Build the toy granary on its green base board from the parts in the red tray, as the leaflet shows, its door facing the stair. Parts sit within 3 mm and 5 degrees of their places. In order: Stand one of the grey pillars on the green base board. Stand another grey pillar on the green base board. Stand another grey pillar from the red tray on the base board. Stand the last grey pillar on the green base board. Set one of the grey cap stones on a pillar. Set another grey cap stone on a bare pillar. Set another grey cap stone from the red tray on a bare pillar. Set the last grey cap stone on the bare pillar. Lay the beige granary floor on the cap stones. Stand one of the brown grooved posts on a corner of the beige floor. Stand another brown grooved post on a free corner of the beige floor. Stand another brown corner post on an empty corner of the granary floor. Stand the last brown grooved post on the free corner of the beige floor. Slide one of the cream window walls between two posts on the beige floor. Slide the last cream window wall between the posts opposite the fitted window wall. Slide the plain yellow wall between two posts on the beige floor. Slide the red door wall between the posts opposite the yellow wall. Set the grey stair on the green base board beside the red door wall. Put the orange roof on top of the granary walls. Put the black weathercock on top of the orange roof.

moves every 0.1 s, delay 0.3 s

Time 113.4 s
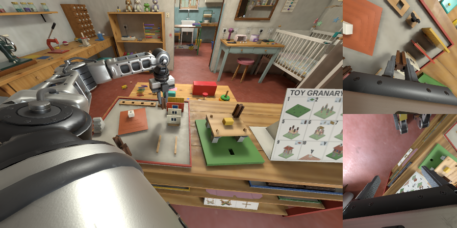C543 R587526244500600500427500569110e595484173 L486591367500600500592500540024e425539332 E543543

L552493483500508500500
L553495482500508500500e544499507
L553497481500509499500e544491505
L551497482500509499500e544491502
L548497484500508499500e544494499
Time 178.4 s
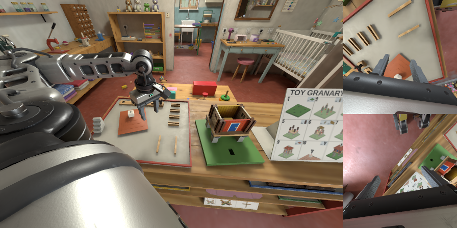C543 R587526244500600500427500569110e595484173 L471584336497600504426500433056e403530316 E543543

L446507507501515501500e483495458
L447508506501515501500e486496459
L447508507501515501500
L446507507501515501500
L447507507501514501500
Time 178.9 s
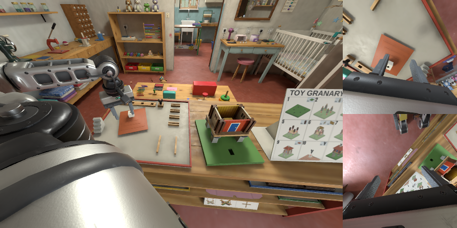C543 R587526244500600500427500569110e595485173 L442589339497600506411500455056e388527291 E543543

L451508506501513501500e497501480
L457508506501512501500e498503486
L468509504501510500500e499502491
L479511502500507500500e499504495
L489510501e500502500
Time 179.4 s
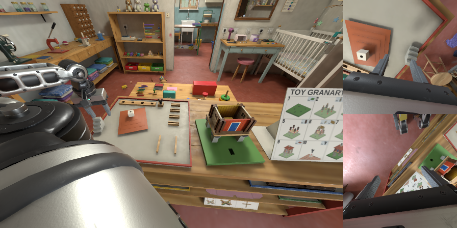C543 R587526244500600500427500569110e595484173 L414592343498600508402500479056e384525274 E543543

L496508501500501501500e500500501
hold
hold
L501500500
hold
